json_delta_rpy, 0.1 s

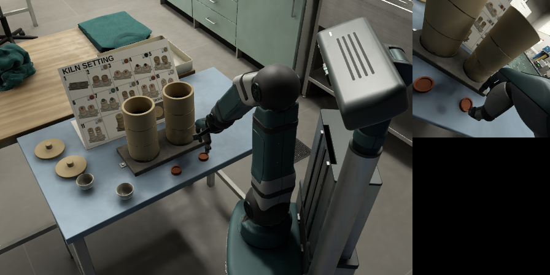R 256 -341 65, 0 0 -100, 47 -88 0, 27, tips 15 18 124, 15 76 125, 6 44 74. Base. Camera 156 680 1006, 7 -75 -66, -100 -9 0

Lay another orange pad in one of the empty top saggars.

{"arm": {"position": {"x": 0.8, "y": -0.2, "z": -1.0}}}
